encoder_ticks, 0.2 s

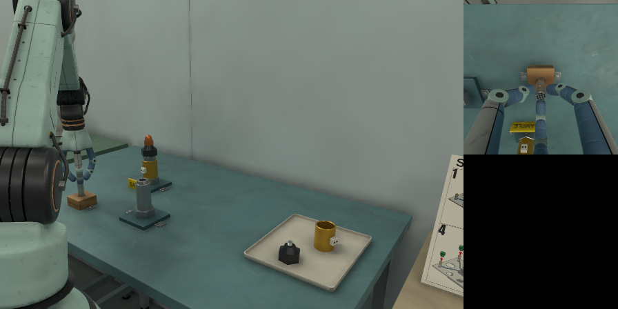R joints -44 33 95 -7 47 -5, 367 373 938, 0 1 -100, 58 81 1, 23, tips 0 -19 147, 17 10 146, -17 10 146. Torso joints 281. Base. Camera -324 -554 1349, 82 48 -30, 51 -86 1
1542,2420,3129,1968,2580,1987,23,0,-19,147,17,10,146,-17,10,146,281,0,0,2048

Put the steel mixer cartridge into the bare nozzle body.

1542,2421,3131,1967,2577,1988,15,0,-14,147,13,8,146,-13,8,146,281,0,0,2048
